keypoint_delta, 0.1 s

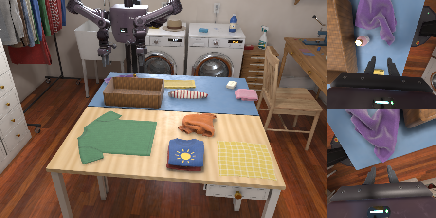R -414 739 1865, 0 100 0, -34 0 -94, 33. L -154 722 1842, 1 100 0, 9 0 100, 33. Base. Camera 870, 0 51 86, 100 0 0

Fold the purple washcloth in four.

R501512498506499498493499504 L500500500
